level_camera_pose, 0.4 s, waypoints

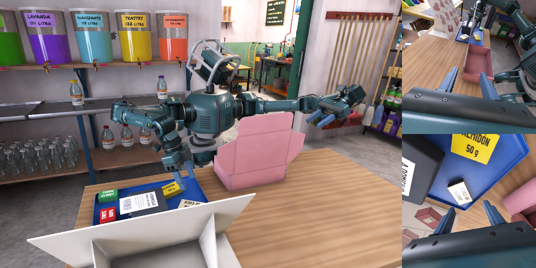R -47 469 675, 35 93 -13, 36 -1 93, 65. L 455 333 878, -82 49 -29, -33 1 94, 50. Base. Camera 1429, 0 40 92, 100 0 0
R488617419535593487536499593065 L614583470418549471467501594050 B500500500

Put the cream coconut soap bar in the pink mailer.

R483617413535593492523500597065
